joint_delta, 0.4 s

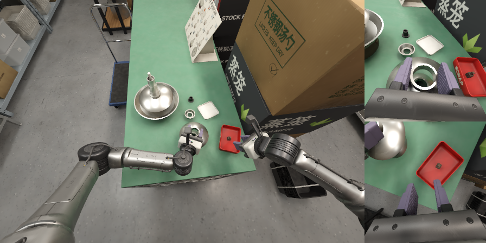R joints 29 61 -46 135 53 -72 22, 403 -231 161, 36 30 -88, 64 -77 0, 33. L joints 45 20 -91 112 -25 -77 -96, 461 -40 117, 91 -26 -33, -28 -96 0, 49. Torso joints 468. Base. Camera 221 4 715, 43 3 -90, 6 -100 0

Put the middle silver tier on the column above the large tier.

R500499500500499500500500 L595551574606643461429490 B500500500
